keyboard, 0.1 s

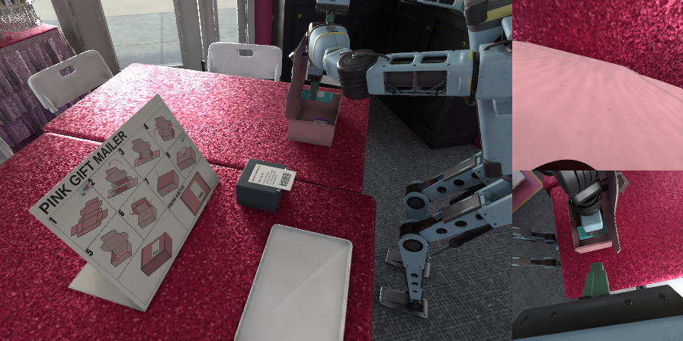R 257 413 1231, -15 87 -47, -95 0 30, 0. L 208 571 1084, 1 100 1, 29 -1 96, 49. Base. Camera 669, 0 66 75, 100 1 0

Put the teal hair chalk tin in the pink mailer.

L> f19 x8
